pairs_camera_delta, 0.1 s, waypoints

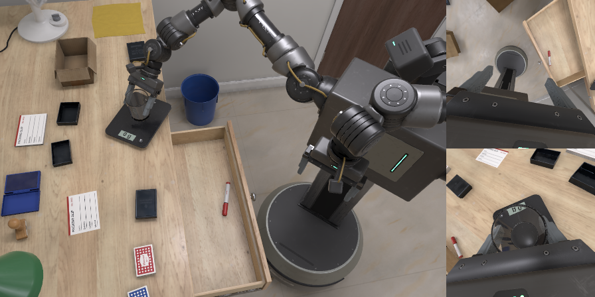R -304 -148 1293, -41 86 31, -83 -49 26, 77. L 237 78 858, -5 53 84, -83 -50 26, 110. Camera 1276, 5 -53 -84

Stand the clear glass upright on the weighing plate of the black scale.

R: position x=+1 y=-8 z=+11 rotation rx=+0.0 ry=+0.1 rz=-0.4 grip=-5 | L: position x=+0 y=+1 z=+0
